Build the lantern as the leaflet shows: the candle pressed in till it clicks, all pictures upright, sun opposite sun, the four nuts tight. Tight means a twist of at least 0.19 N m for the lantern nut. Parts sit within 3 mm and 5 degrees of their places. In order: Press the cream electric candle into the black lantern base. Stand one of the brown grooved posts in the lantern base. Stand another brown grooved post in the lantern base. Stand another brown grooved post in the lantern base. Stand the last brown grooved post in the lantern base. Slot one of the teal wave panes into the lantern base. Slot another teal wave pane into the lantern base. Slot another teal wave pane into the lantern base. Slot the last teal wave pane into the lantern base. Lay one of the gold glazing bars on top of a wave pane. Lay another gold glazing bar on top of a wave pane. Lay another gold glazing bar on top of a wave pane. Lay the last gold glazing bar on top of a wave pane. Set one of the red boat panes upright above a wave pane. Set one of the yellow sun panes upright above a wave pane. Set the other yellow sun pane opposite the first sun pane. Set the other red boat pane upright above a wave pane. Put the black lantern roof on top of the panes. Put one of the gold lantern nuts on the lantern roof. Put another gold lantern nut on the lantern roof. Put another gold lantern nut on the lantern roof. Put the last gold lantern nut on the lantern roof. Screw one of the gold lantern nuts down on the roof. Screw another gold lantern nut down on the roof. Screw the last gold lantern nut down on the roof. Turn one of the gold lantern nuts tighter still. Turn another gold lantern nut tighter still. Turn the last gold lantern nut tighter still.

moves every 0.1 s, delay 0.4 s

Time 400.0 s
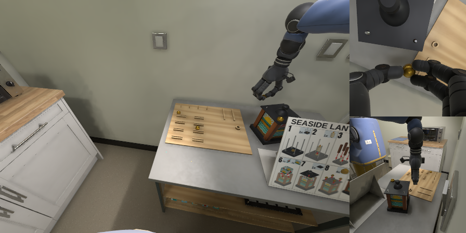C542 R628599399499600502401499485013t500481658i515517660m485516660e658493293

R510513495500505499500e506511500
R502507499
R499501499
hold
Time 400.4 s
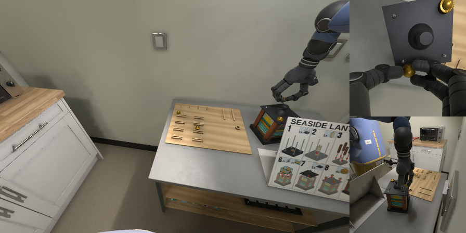C542 R645600391499600501401499511013t500481658i515517660m485516660e664492284

hold
R499502499
R499505499
R499505499
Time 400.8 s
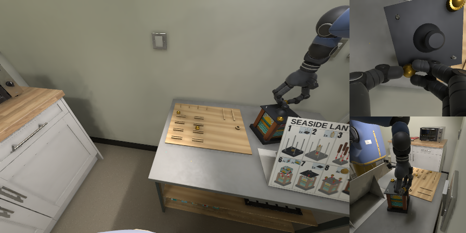C542 R646602391500600501401500512013t500481658i515517660m485516660e665493284

R499503499
R499502499
R499501499
hold
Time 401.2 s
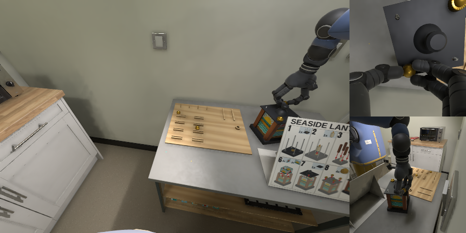C542 R646604391500600501401500512013t500481658i515517660m485516660e666494284

hold
hold
hold
hold
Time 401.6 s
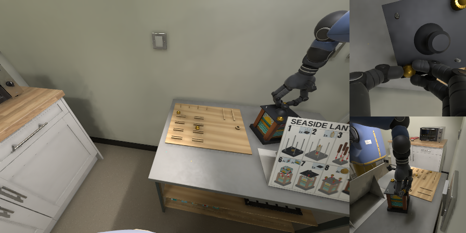C542 R646606391500600501401500512013t500481659i515517660m485516660e666495284

R498498499500520500500
R498498499500540500500e505512502
R498499499500550500500
R498498498500550500500e505513502
R498498498500550500500
R498498498500551500500e504513502
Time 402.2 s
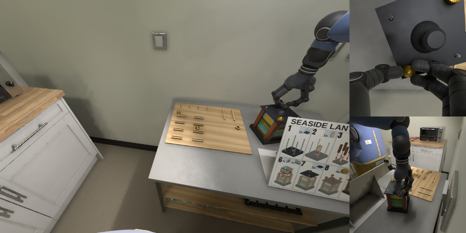C542 R646606391500600501412499547013t500480659i515517660m485516660e667497284

R497498499500551501500
R497498499500548501500e504512502
R498498499500532500500
R498498499
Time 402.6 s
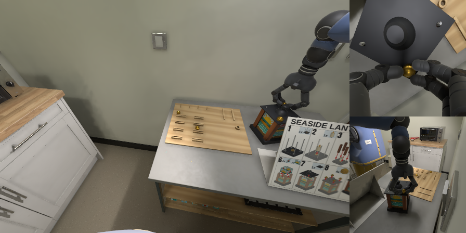C542 R646606390500600501458499591013t500480659i515517660m485516660e669502284

hold
hold
R498498499500500500500t500502499i500498499m500499499
Rt500501500i500499500m500499500
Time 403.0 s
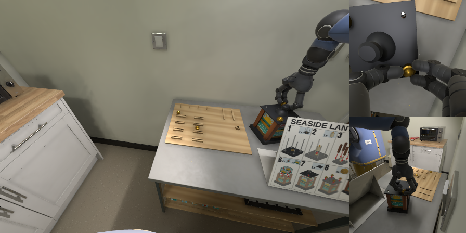C542 R646606390500600502504498600013t500480659i515517660m485516660e670505284

Rt500499500i500501500m500501500
Rt500497500i500503500m500503500
Rt500496500i500504500m500504500
Rt500493500i500507500m500509500
Ri500507500
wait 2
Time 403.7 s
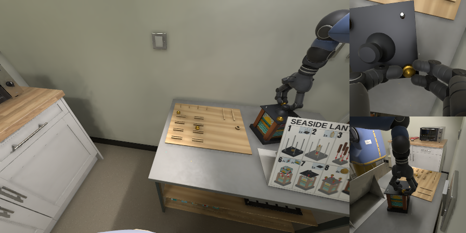C542 R646606390500600502503498600019t500478659i515519660m485519660e670505284

hold
hold
hold
R498496499
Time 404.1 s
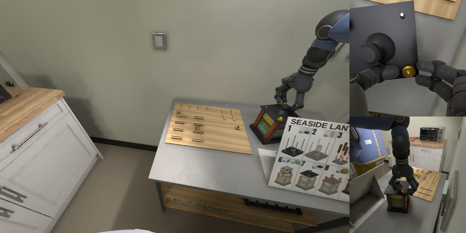C542 R646606390500600501503499600032t500472659i515526660m485526660e671505284

R498490499e496493501
R497482500500499500500e493486501
R495474500500496500500e492484501
R488470502500488500500
R476472505500475499500
R463478508500463499500
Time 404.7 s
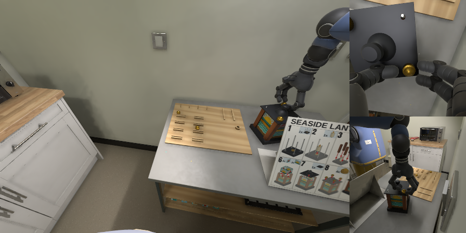C542 R645601390500600501502499600032t500472659i515526660m485526660e669501284

R454487510500454499500e478484519
R452494510499450500500e476485521
R451498510499448500500e475487522
R451501510500448500500e476490521
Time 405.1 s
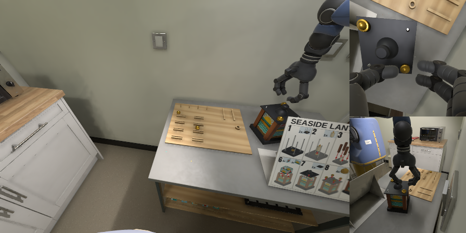C542 R634591393500600502462498593032t500472659i515526660m485526660e664494286

R451504510500449500500e475491521
R452505509500449500500e474492522
R451506510500449500500e473492522
R451508510500449501500e472493522
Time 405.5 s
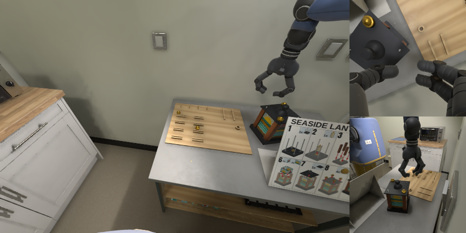C542 R617591397500600501413500550032t500472659i515526660m485526660e654487294

R451509510500449501500e470494522
R452510510501449500500e469495522
R451511510501448500500e466494522
R451512509500448500500e464495522
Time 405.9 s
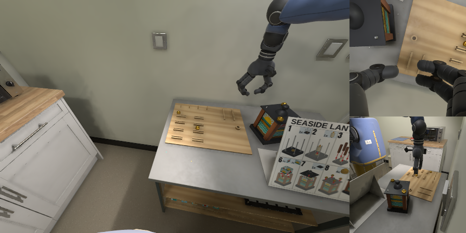C542 R597595401500600501403501478032t500472659i515526660m485526660e641482304

R451513510500449500500e463496522
R451514510500449501500e462497521
R451515510500449501500e460498521
R452516509501449501500e458499520
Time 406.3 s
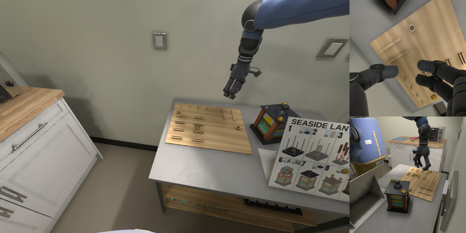C542 R577600406501600500444501417032t500472659i515526660m485526660e626478313

R452516510501449500500
R451517510501449500500
R450518510501449501500
R452520510500448501500
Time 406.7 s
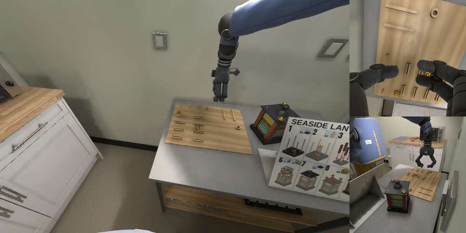C542 R557607410500600500515500401032t500472659i515526660m485526660e609476321

R452522510500448501500e447505516
R451524510501449501500
R451526510501449501500
R455528509501453500500e455520516
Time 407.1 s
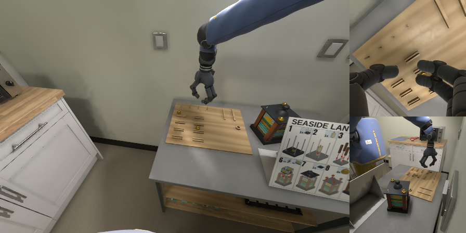C542 R537615415500600500579500438032t500472659i515526660m485526660e588476328

R462530508501460500500e474530518
R473528505501471501500e491534518
R486521503501484501500e501527514
R494511501501493501500e503517509
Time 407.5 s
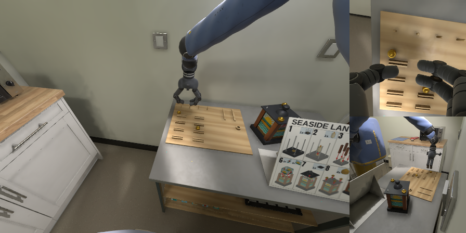C542 R518627419501600500600499507032t500472659i515526660m485526660e566480334

R498504499e502509505
Re501506502
hold
hold
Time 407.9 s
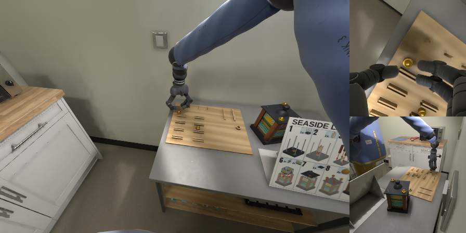C542 R510636421500600500594500535032t500472659i515526660m485526660e564490339

hold
hold
R500499499
hold
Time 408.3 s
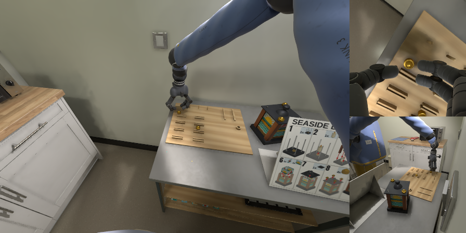C542 R510636421500600501594500535032t500472659i515526660m485526660e564490340

R500499499
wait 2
R500503499e501509505
R500508499e504515507
R500515499e508523510
R500519499500500499500e509527511
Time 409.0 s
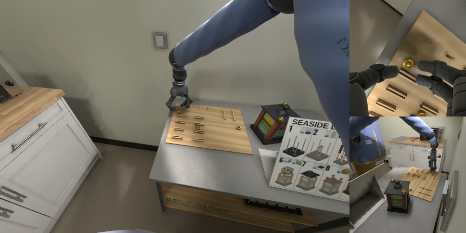C542 R510636421500600501594500535032t500472659i515526660m485526660e564490340

R500517499e508525510
R499511499e506519507
R499504499e503512504
Re501507502
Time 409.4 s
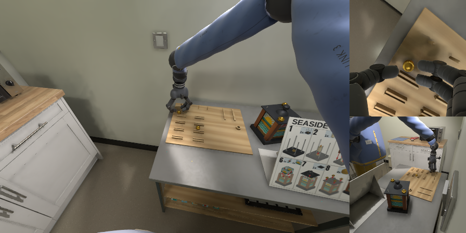C542 R510642421500600500594500535032t500472659i515526660m485526660e568497343

hold
hold
Rt500506500i500496500m500496500
Ri500495500m500495500
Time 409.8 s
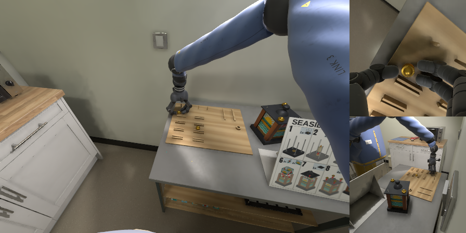C542 R510645421500600500594499535032t500472659i515526660m485526660e570502344

Rt500505500i500495500m500495500
Rt500503500i500495500m500495500
Rt500502500i500495500m500495500
Rt500503500i500495500m500495500
Rt500503500i500495500m500495500
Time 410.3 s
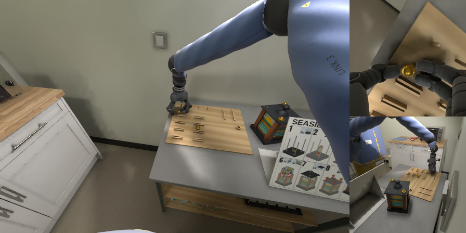C542 R510645421500600500594499535023t500477659i515523660m485523660e570502344

Rt500498500i500501500m500495500
Rt500500499i500499499m500499499
Rt500502498i500498499m500499499
Rt500504498i500497499
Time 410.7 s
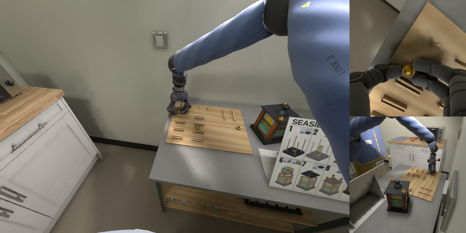C542 R510645421500600500594499535015t500480659i515517661m485516660e570502344

hold
Rm500498499
R500496500i500497499
R500492500500501500500e504505502
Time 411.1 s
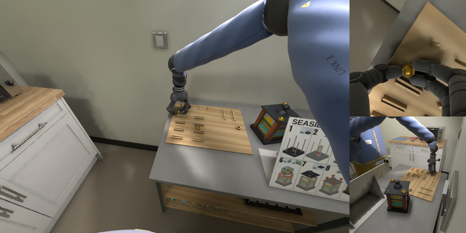C542 R510645421500600500594499535014t500479658i515517660m485515660e570502344

R500488500e508504501
R501486499e510504501
R506478497500502500500e517502499
R512469495500504500500e525496495
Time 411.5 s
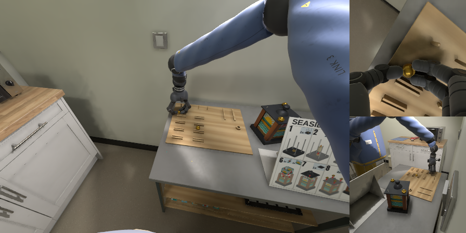C542 R510644421501600500594499535013t500480658i515517660m485515660e570502344

R525460490500508500500t500503499
R536456485499512500500m500497499
R545457481499515500500i500496498
R550460480499517500500t500504499
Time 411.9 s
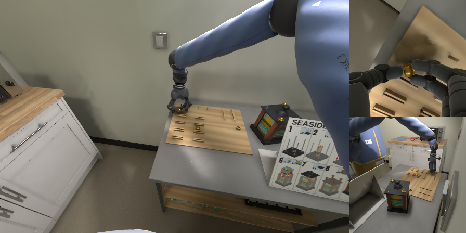C542 R512638420500600501595500533013t500480658i515516660m485515660e578501343

R553463479499518500500
R554466479499518500500
R555469478499519499500
R556471477499519499500
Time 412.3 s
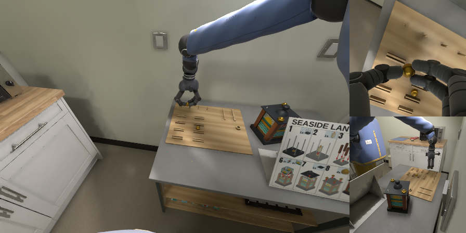C542 R528620414500600501599500515013t500480658i515516660m485515660e597490334

R557472477499519499500
R558474477499519500500e542489467
R558476477499520500500
R558478476499520499500
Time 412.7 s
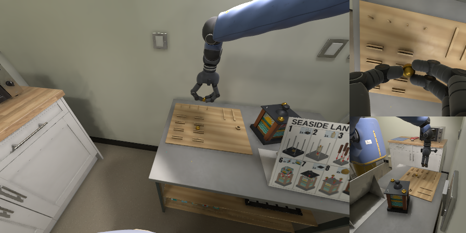C542 R551607406500600501599500489013t500481659i515516660m485515660e618483321

R559479476499520499500
R559481476499520499500e536497464
R560482476499520500500e530492462
R560485476499520500500e528493462
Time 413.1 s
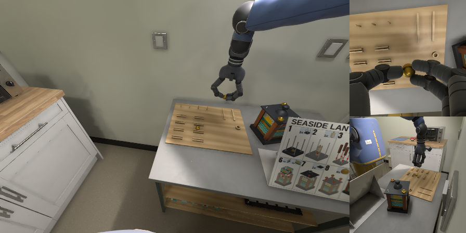C542 R575597396499600502592501461013t500481659i515516660m485515660e637479305

R560487476499521499500e529499463
R560490476499521499500e530506465
R561495476499520499500e530510466
R561499476499520499500e529512467
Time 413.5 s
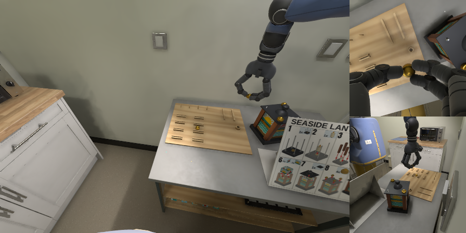C542 R600590386499600501577501437013t500481659i515516660m485515660e651476288

R559507476500520499500e528516470
R554516478500519499500e526519474
R541526482500514499500e521522483
R527531488499509499500
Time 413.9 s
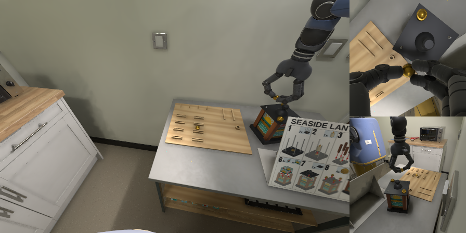C542 R626587376499600501555501417013t500481659i515516660m485515660e664479272

R513528494499505499500e513524500
R504518498e510519502
R499508498
hold
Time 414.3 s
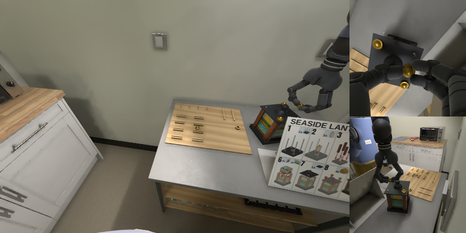C542 R648597368499600501533501406013t500481659i515516660m485515660e673487264

hold
hold
hold
hold
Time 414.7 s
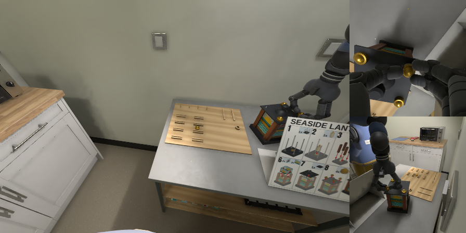C542 R649603367500600500531500405013t500481659i515516660m485515660e675492263

R498498500
Rt500502500m500496498
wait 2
R498502500
R497504500
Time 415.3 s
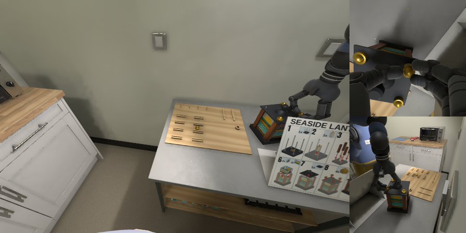C542 R649603367500600500531500405013t500481659i515516660m485515660e675492264

R497505500t500502499m500498498
R498504499
R499503499
R499502499
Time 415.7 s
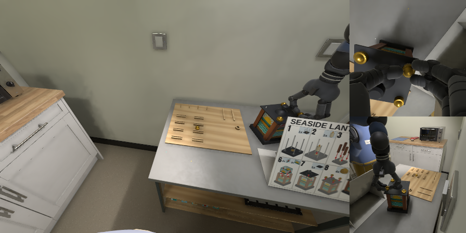C542 R649603367500600500531500405013t500480659i515516660m485515660e675492264

Rt500503499m500497499
hold
hold
R498498500500520500500
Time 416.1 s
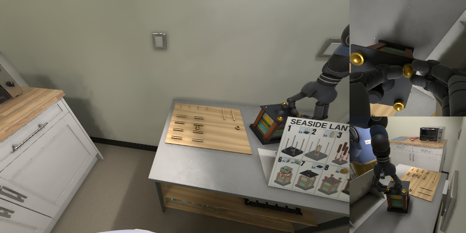C542 R649606367500600500531500405013t500480659i515516660m485515660e676493265

R499498500500541500500t500504498e504510501
R499499500500550500500
R499499500500551499500e505511501
R499498499500551499500
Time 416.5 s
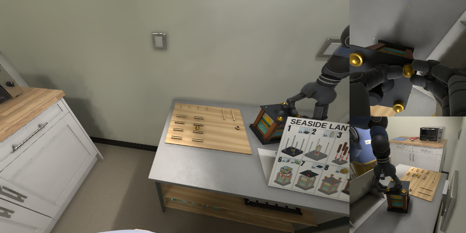C542 R649606367500600500529500404013t500480659i515516660m485515660e676494265

R499498500500551499500e504510501
R499499499500550500500
R499498499500548500500e504510500
R499498499500532500500
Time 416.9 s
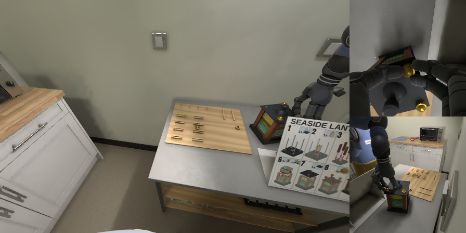C542 R649606368500600501451500413013t500480659i515516660m485515660e678498265

hold
hold
hold
R499498499500500500500t500502499i500498499m500498499
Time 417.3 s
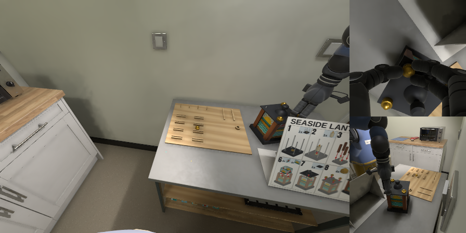C542 R649606367500600501410500457013t500480659i515516660m485515660e679501264

Rt500501500i500499500m500499500
Rt500499500i500501500m500501500
Rt500497500i500503500m500503500
Rt500496500i500504500m500504500
Rt500493500i500508500m500509500
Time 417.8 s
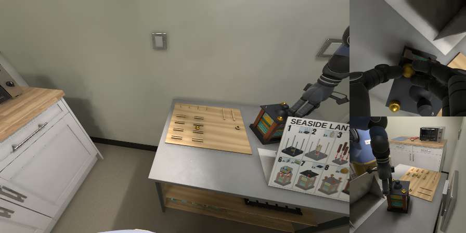C542 R649606367500600501408500461014t500480659i515516660m485515660e679501264

Ri500507500m500509500
Rt500497499m500506500
hold
hold
hold
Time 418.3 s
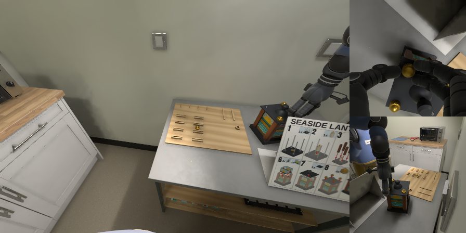C542 R649606367500600501408500461026t500474659i515522660m485522660e679501264

hold
R498496500
R498491500e496492501
R498482500e492481500
R496473500500499499500e490477499
R488468501500493499500e488477502
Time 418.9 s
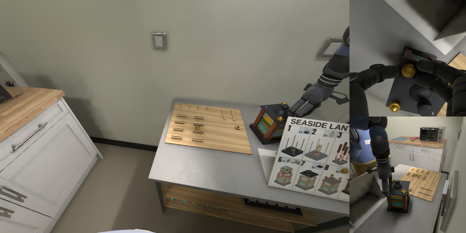C542 R649605367500600501408500461031t500472658i515526661m485526660e679501264

R474469504500484498500e478467509
R459473507499474497500e470463518
R445482509498465496500e467468528
R437492510497460496500e467477534
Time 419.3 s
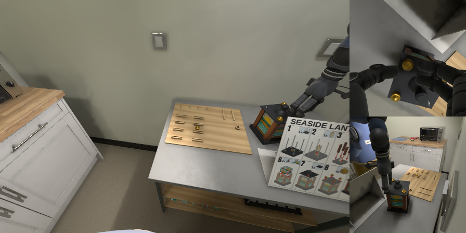C542 R648596368500600501410501457031t500472658i515526661m485526660e675492264

R435500510497458496500e465482538
R435506510496459496500e462486539
R436509510495459496500e460488541
R436512510495459497500e458491542
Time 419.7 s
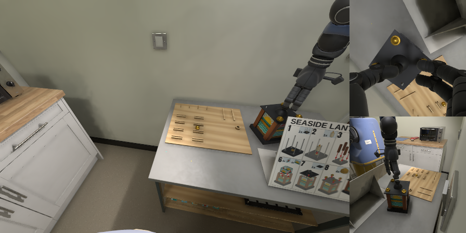C542 R624589372507600499445503416031t500472658i515526661m485526660e662477273

R436514510494460497500e456493542
R438518509494461497500e455500543
R439520510493461497500e456507543
R439522510493462498500e453509542
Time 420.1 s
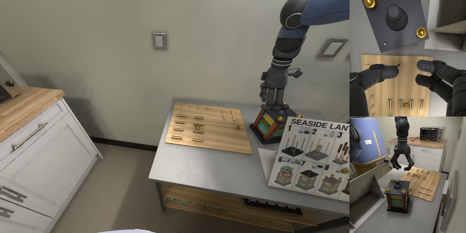C542 R601593376513599498495499400031t500472658i515526661m485526660e644471290

R440524509492463498500e448508541
R441526509492464498500e444508539
R443530509492464498500
R445534508492466498500
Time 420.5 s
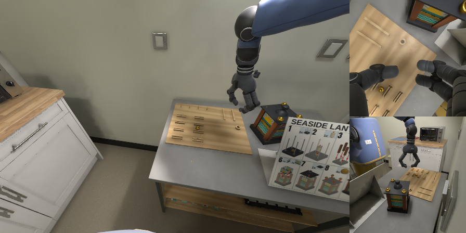C542 R573603381520598497555486417031t500472658i515526661m485526660e624471308

R449538507492469498500
R457540506492473498500
R468539505494480499500e461524524
R479533503497488500500
